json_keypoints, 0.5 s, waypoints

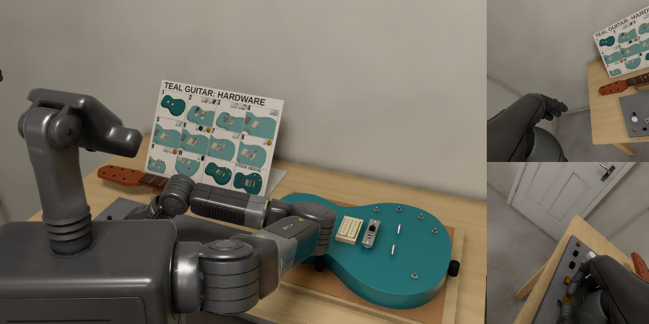R 420 21 13, 4 9 -99, 41 91 10, 3, tips 18 34 106, 18 59 108, 7 44 64, -10 41 57, -21 41 52. L 390 270 460, 1 -1 -100, -100 0 -1, 96, tips 15 12 123, 21 -106 124, 4 -106 125, -13 -107 122, -28 -104 102. Base. Camera -529 -263 817, 86 2 -51, 1 -100 -2
{"right": {"points": [414.9, 9.4, 132.3, 415.2, 10.2, 11.8, 424.5, 30.9, 14.1], "thumb": [17.8, 33.5, 106.0], "index": [18.4, 58.6, 107.5], "middle": [6.6, 44.0, 63.8], "ring": [-9.9, 41.4, 56.8], "little": [-21.5, 40.5, 52.0]}, "left": {"points": [388.9, 271.3, 579.7, 331.6, 270.2, 459.4, 447.6, 270.1, 460.1], "thumb": [15.0, 12.0, 123.1], "index": [21.1, -105.7, 124.2], "middle": [4.0, -106.2, 125.3], "ring": [-12.6, -106.9, 121.5], "little": [-28.2, -104.4, 102.2]}, "base": [0.0, 0.0, 0.000]}

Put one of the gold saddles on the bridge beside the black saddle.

{"right": {"points": [415.1, 9.4, 152.4, 416.1, 11.5, 32.0, 424.2, 29.7, 34.0], "thumb": [18.0, 38.1, 103.4], "index": [19.4, 52.7, 104.7], "middle": [6.6, 44.8, 62.6], "ring": [-10.7, 42.1, 56.2], "little": [-21.7, 42.0, 50.6]}, "left": {"points": [388.9, 271.2, 579.7, 331.7, 270.3, 459.3, 447.7, 270.2, 460.0]}}
